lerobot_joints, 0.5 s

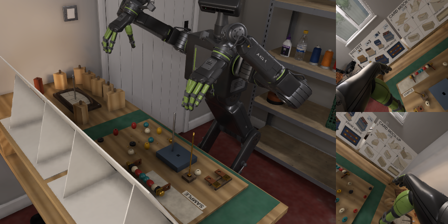R joints 122 37 -80 99 -93 98 -119, 476 -129 401, 0 0 -100, 100 0 0, 96, tips 15 -12 123, 21 106 124, 4 106 125, -13 107 122, -28 104 102. L joints 105 62 -63 99 81 -99 34, 482 333 366, 0 0 -100, -100 0 0, 96, tips 15 12 123, 21 -106 124, 4 -106 125, -13 -107 122, -28 -104 102. Torso joints 426. Base. Camera 1132 926 817, -57 -65 -50, -77 64 5
{"right_j1.pos": 121.6, "right_j2.pos": 36.8, "right_j3.pos": -79.5, "right_j4.pos": 98.8, "right_j5.pos": -93.3, "right_j6.pos": 97.8, "right_j7.pos": -118.7, "right_grip.pos": 100, "right_thumb_x.pos": 14.9, "right_thumb_y.pos": -12.0, "right_thumb_z.pos": 123.1, "right_index_x.pos": 21.1, "right_index_y.pos": 105.6, "right_index_z.pos": 124.2, "right_middle_x.pos": 3.9, "right_middle_y.pos": 106.3, "right_middle_z.pos": 125.3, "right_ring_x.pos": -12.6, "right_ring_y.pos": 106.7, "right_ring_z.pos": 121.6, "right_little_x.pos": -28.2, "right_little_y.pos": 104.4, "right_little_z.pos": 102.2, "left_j1.pos": 104.7, "left_j2.pos": 62.1, "left_j3.pos": -63.0, "left_j4.pos": 99.5, "left_j5.pos": 81.0, "left_j6.pos": -98.5, "left_j7.pos": 34.3, "left_grip.pos": 100, "left_thumb_x.pos": 15.1, "left_thumb_y.pos": 12.0, "left_thumb_z.pos": 123.1, "left_index_x.pos": 21.1, "left_index_y.pos": -105.7, "left_index_z.pos": 124.2, "left_middle_x.pos": 4.0, "left_middle_y.pos": -106.2, "left_middle_z.pos": 125.3, "left_ring_x.pos": -12.5, "left_ring_y.pos": -106.9, "left_ring_z.pos": 121.5, "left_little_x.pos": -28.1, "left_little_y.pos": -104.4, "left_little_z.pos": 102.2, "t1.pos": 425.5, "forward.pos": 0.0, "left.pos": 0.0, "turn_left.pos": 0.0}

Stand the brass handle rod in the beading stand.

{"right_j1.pos": 121.4, "right_j2.pos": 36.5, "right_j3.pos": -79.7, "right_j4.pos": 98.3, "right_j5.pos": -93.4, "right_j6.pos": 97.7, "right_j7.pos": -118.9, "right_grip.pos": 100, "right_thumb_x.pos": 14.9, "right_thumb_y.pos": -12.0, "right_thumb_z.pos": 123.1, "right_index_x.pos": 21.1, "right_index_y.pos": 105.6, "right_index_z.pos": 124.2, "right_middle_x.pos": 3.9, "right_middle_y.pos": 106.3, "right_middle_z.pos": 125.3, "right_ring_x.pos": -12.6, "right_ring_y.pos": 106.7, "right_ring_z.pos": 121.6, "right_little_x.pos": -28.2, "right_little_y.pos": 104.3, "right_little_z.pos": 102.2, "left_j1.pos": 104.5, "left_j2.pos": 62.0, "left_j3.pos": -63.1, "left_j4.pos": 99.1, "left_j5.pos": 80.9, "left_j6.pos": -98.3, "left_j7.pos": 34.1, "left_grip.pos": 100, "left_thumb_x.pos": 15.1, "left_thumb_y.pos": 12.0, "left_thumb_z.pos": 123.1, "left_index_x.pos": 21.1, "left_index_y.pos": -105.7, "left_index_z.pos": 124.2, "left_middle_x.pos": 4.0, "left_middle_y.pos": -106.2, "left_middle_z.pos": 125.3, "left_ring_x.pos": -12.5, "left_ring_y.pos": -106.9, "left_ring_z.pos": 121.5, "left_little_x.pos": -28.1, "left_little_y.pos": -104.4, "left_little_z.pos": 102.2, "t1.pos": 425.5, "forward.pos": -21.7, "left.pos": -56.4, "turn_left.pos": 11.1}
